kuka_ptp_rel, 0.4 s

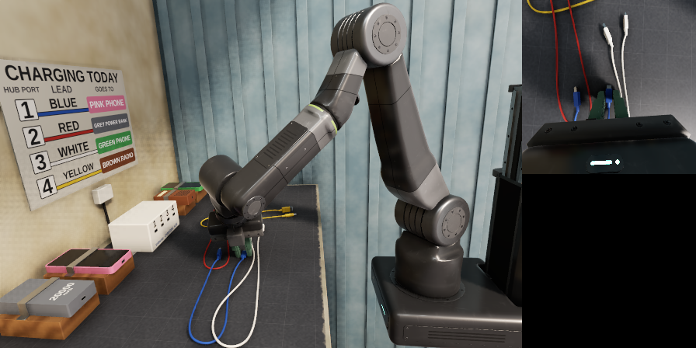R joints -32 33 92 -23 69 124, 497 102 16, 1 -43 -90, -99 -14 6, 15. Torso joints 334. Base. Camera 329 733 371, 17 -95 -26, -99 -16 -7

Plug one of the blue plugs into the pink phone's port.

PTP_REL {A1 -0.49, A2 -0.76, A3 1.64, A4 -1.29, A5 -2.33, A6 2.20}
GRIP(0.2)
